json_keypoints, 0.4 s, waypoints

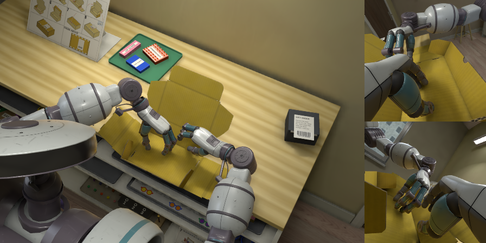R 679 -5 879, 13 66 -74, 14 72 67, 35, tips 22 31 153, 30 86 155, 6 86 154. L 619 93 846, -26 -12 -96, -22 97 -6, 46, tips 21 -25 154, 30 -91 154, 6 -92 155. Base. Camera -182 -436 2206, 55 29 -78, 50 -87 3
{"right": {"points": [663.2, -84.0, 967.6, 675.3, -24.5, 860.6, 683.0, 15.1, 897.5], "thumb": [21.9, 31.0, 152.7], "index": [30.0, 85.9, 154.6], "middle": [5.8, 86.1, 154.3]}, "left": {"points": [650.4, 107.7, 961.2, 611.9, 125.5, 844.2, 626.4, 60.8, 848.4], "thumb": [21.5, -24.7, 153.7], "index": [29.5, -91.2, 154.4], "middle": [5.7, -91.8, 154.9]}, "base": [0.0, 0.0, 0.000]}

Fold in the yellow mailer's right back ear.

{"right": {"points": [666.2, -84.3, 964.1, 678.6, -24.7, 857.1, 686.5, 15.2, 894.5], "thumb": [21.8, 30.9, 153.7], "index": [30.0, 85.8, 154.7], "middle": [5.8, 86.6, 154.5]}, "left": {"points": [650.4, 108.6, 950.0, 611.2, 126.8, 833.1, 625.4, 61.1, 837.6], "thumb": [14.0, -24.6, 153.1], "index": [29.5, -90.8, 154.4], "middle": [5.8, -94.6, 155.8]}, "base": [-0.1, 0.0, 0.000]}
